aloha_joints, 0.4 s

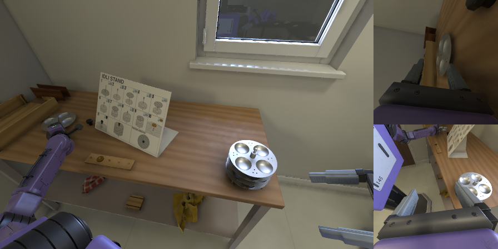R joints 139 82 59 128 129 74 -84, 364 -140 1091, -5 83 -56, 98 14 12, 94. L joints 155 128 38 73 -30 32 -17, 366 889 877, 43 89 -15, -7 -14 -99, 58. Torso joints 688. Base. Head 27 41. Camera 125 38 1412, 67 34 -66, 45 -89 0
[2.704, 2.226, 0.661, 1.271, -0.524, 0.564, -0.303, 0.62, 2.429, 1.423, 1.023, 2.237, 2.248, 1.288, -1.463, 1.00, 0.688, 0.000, 0.000, 0.000, 0.469, 0.722]

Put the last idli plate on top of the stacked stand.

[2.774, 2.191, 0.578, 1.159, -0.585, 0.515, -0.194, 0.62, 2.429, 1.421, 1.023, 2.236, 2.249, 1.288, -1.463, 1.00, 0.688, 0.000, 0.000, 0.000, 0.469, 0.722]
